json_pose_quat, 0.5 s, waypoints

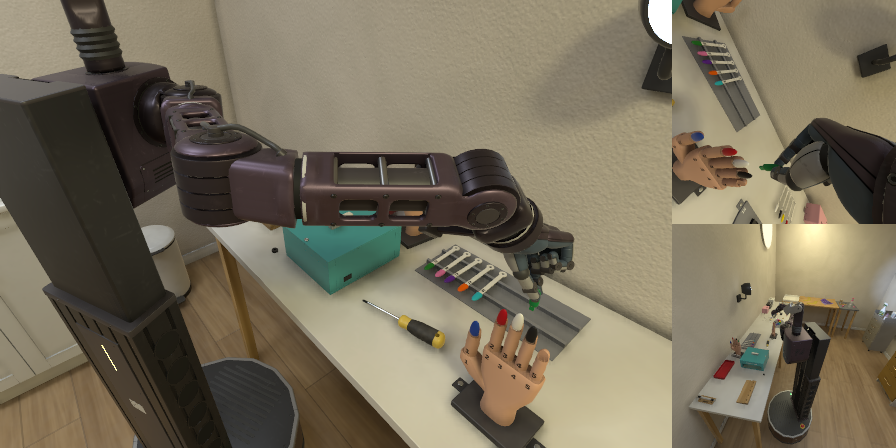R 41 -733 289, -12 -38 -92, 95 -31 1, 0, tips 13 32 104, 14 43 105, 5 38 54, -8 35 49, -18 34 44. Base. Camera -392 -681 644, 73 40 -56, 46 -89 -4
{"arm": {"position": [0.041, -0.733, 0.289], "rotation": [0.122, 0.792, 0.576, -0.161], "gripper": 0.000, "thumb": [0.013, 0.032, 0.104], "index": [0.014, 0.043, 0.105], "middle": [0.005, 0.038, 0.054], "ring": [-0.008, 0.035, 0.049], "little": [-0.018, 0.034, 0.044]}, "base": [0.000, 0.000, 0.000]}

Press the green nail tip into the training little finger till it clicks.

{"arm": {"position": [0.022, -0.762, 0.238], "rotation": [0.113, 0.824, 0.529, -0.171], "thumb": [0.014, 0.039, 0.102], "index": [0.015, 0.037, 0.103], "middle": [0.005, 0.037, 0.054], "ring": [-0.008, 0.034, 0.049], "little": [-0.017, 0.034, 0.045]}}
